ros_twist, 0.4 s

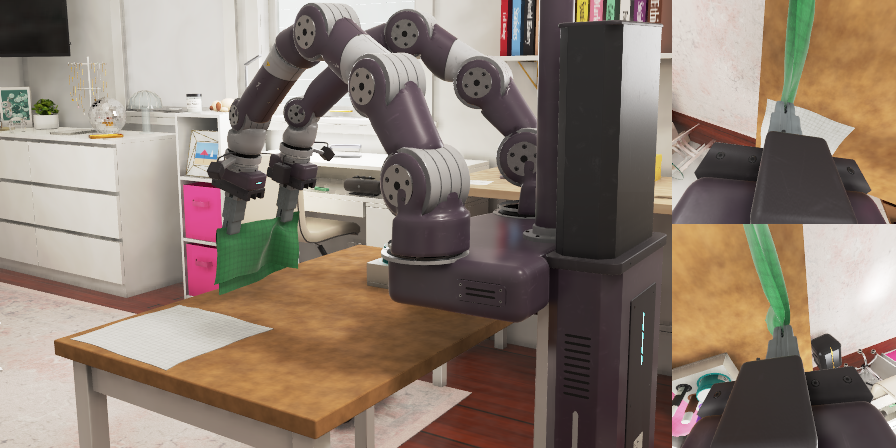R 571 -85 153, 25 0 -97, 97 -1 25, 2. L 569 79 156, 27 0 -96, -96 1 -27, 2. Base. Camera -534 1233 465, 58 -79 -19, -81 -59 -2

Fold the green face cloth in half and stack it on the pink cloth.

right_twist: {linear: {x: -0.004, y: 0.001, z: -0.046}, angular: {x: 0.00, y: 0.00, z: 0.00}}
right_gripper: {position: 0.000}
left_twist: {linear: {x: -0.001, y: -0.001, z: -0.046}, angular: {x: 0.00, y: 0.00, z: 0.00}}
left_gripper: {position: 0.003}
cmd_vel: {linear: {x: 0.000, y: 0.000}, angular: {z: 0.000}}
